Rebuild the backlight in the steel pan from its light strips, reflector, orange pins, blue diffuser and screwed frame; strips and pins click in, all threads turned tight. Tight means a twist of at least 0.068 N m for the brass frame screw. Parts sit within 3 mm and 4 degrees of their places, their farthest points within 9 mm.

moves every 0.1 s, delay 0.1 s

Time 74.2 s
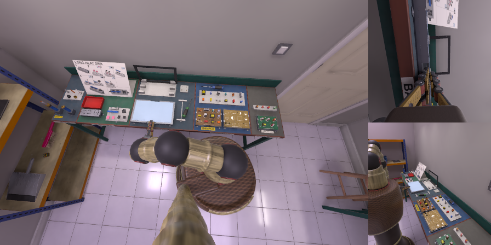C569 R442756352509500600500400500001e461654278

hold
hold
hold
R501497500
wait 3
R501498500500500500510
R501498500500500500503
R501498500497500501500
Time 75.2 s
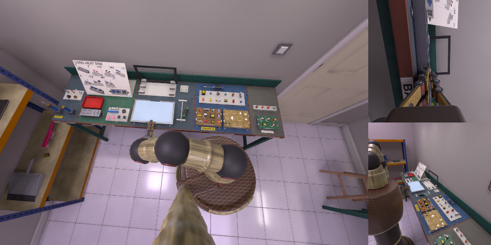C569 R442756352509500600500400500001e461654278

R501498500491500501500
R501498500488500501500
R502499500489500501500
R501499497493500501500
R500498492
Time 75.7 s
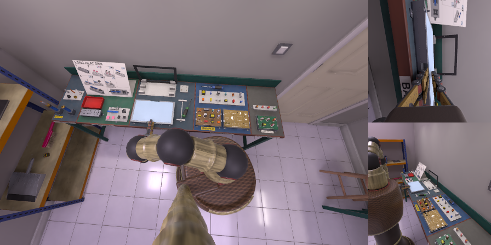C569 R442756352508516598502401516008e461642279

R501498488
R501498487
R500492490
R500481496
R502470505497500500516
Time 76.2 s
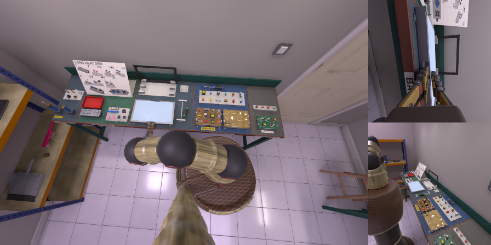C569 R442754347508517598502401517008e461638276

R503463516491500500500
R503461527485501501500
R504463535481501502500
R505466539478501502500
R505467540477500502500
